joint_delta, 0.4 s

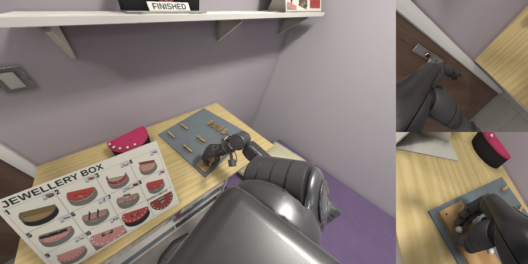R joints -33 32 34 123 65 -71 -35, 260 -389 33, 0 1 -100, 88 47 0, 10, tips 15 34 124, 24 59 125, 6 58 125, -10 40 66, -21 39 60. L joints 86 40 -57 45 82 -74 -27, 657 377 281, -1 0 -100, -89 45 1, 96, tips 15 13 123, 23 -104 125, 6 -106 126, -10 -40 66, -21 -39 59. Torso joints 314. Base. Head -47 43. Camera 59 -61 629, 48 -54 -70, -73 -68 2

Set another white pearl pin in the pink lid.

R500500500500500500500490t500499500i500495500m500499500r500501499l500500500 Lt500500500i500499500m500500500l500500500 B500500500
